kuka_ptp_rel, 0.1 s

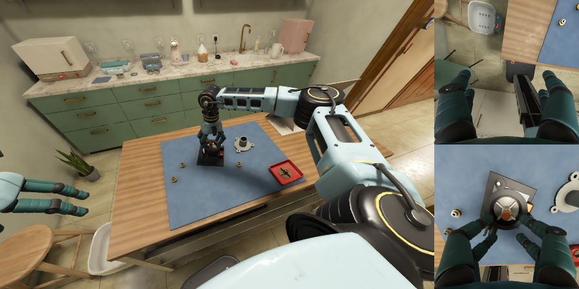R joints 94 45 -101 88 -87 82 -37, 529 -230 120, 0 0 -100, -20 -98 0, 42, tips 19 -30 131, 19 28 131, -19 25 131, -19 -24 131. L joints 130 63 -104 126 -63 98 -27, 352 213 296, 0 0 -100, 0 -100 0, 112, tips 19 66 131, 19 -66 131, -19 -66 131, -19 66 131. Torso joints 745. Base. Head -28 47. Camera 124 -38 585, 60 -33 -73, -47 -88 0

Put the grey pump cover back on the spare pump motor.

R: PTP_REL {A1 0.34, A2 1.68, A3 0.09, A4 0.40, A5 0.04, A6 0.44, A7 1.46}
R: GRIP(47.1)
